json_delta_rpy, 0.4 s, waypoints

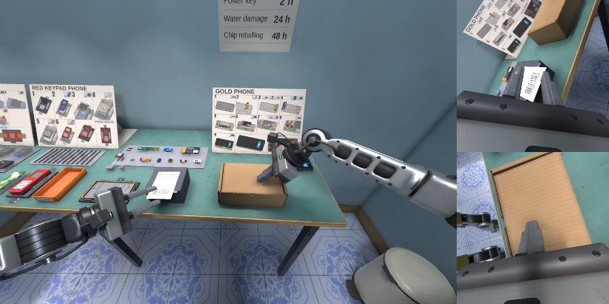R 496 -87 86, 5 59 -81, 100 -9 0, 0. L 390 233 110, 73 -61 -31, -53 -23 -82, 31. Base. Head 3 39. Camera 125 5 495, 78 4 -63, 5 -100 0

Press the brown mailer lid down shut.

{"right": {"position": {"x": 0.8, "y": 0.1, "z": -2.9}, "rotation": {"roll": -0.1, "pitch": 0.3, "yaw": -0.1}}, "left": {"position": {"x": -12.3, "y": 14.7, "z": -21.7}, "rotation": {"roll": 8.5, "pitch": -12.7, "yaw": -8.5}}, "base": {"forward": 0.3, "left": 0.2, "turn_left": 0.0}, "head": {"pan": 0.2, "tilt": 0.1}}
